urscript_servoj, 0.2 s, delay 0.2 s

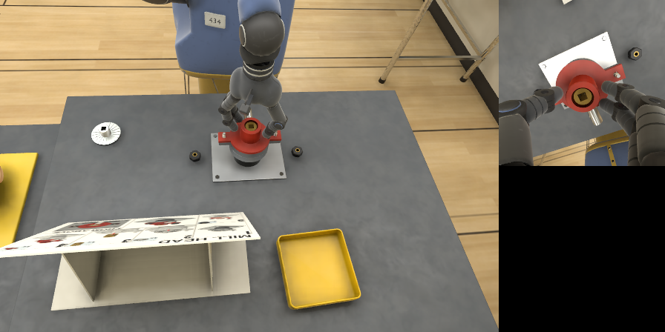R joints 147 13 -121 119 -48 41 -51, 568 60 141, 0 1 -100, -37 -93 -1, 58, tips 0 -41 177, 15 40 178, -15 40 178. Torso joints 455. Base. Camera 1050 8 763, -51 6 -86, 0 100 7
servoj([2.5633, 0.2212, -2.1035, 2.0744, -0.8349, 0.7133, -0.8982])
rq_move(157)
set_thumb([0.000, -0.041, 0.177])
set_index([0.015, 0.040, 0.178])
set_middle([-0.015, 0.040, 0.178])
set_torso([0.455])
set_base([0.000, 0.000, 0.0000])

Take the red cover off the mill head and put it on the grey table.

servoj([2.5600, 0.2190, -2.1031, 2.0783, -0.8355, 0.7060, -0.8925])
rq_move(160)
set_thumb([0.000, -0.039, 0.177])
set_index([0.015, 0.037, 0.178])
set_middle([-0.015, 0.038, 0.178])
set_base([0.000, 0.000, -0.0001])
